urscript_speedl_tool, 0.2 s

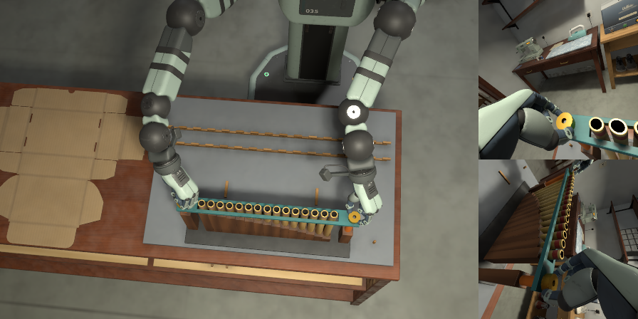R -211 1409 392, -24 92 -32, 80 0 -60, 13, tips 13 21 104, 13 57 105, 5 37 62, -8 34 55. L 207 1408 352, -25 94 -21, -62 0 78, 10, tips 13 -25 104, 13 -59 105, 5 -36 61, -9 -34 54. Base. Camera 1664, -5 94 33, 100 5 0

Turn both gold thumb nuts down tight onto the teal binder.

speedl(in_tool([0.003, 0.001, 0.001, 0.46, 0.47, 1.28]), a=5) # right
rq_move(255) # right
set_thumb([0.003, 0.042, -0.016]) # right
set_index([0.006, -0.033, -0.021]) # right
set_middle([0.000, 0.000, -0.005]) # right
set_ring([0.000, 0.000, 0.000]) # right
speedl(in_tool([-0.003, -0.007, 0.000, -0.35, -0.51, 1.28]), a=5) # left
rq_move(255) # left
set_thumb([0.003, -0.015, -0.005]) # left
set_index([0.004, 0.011, -0.004]) # left
set_middle([0.000, 0.000, -0.008]) # left
set_ring([0.000, 0.000, -0.007]) # left
set_base([0.000, 0.000, 0.00])
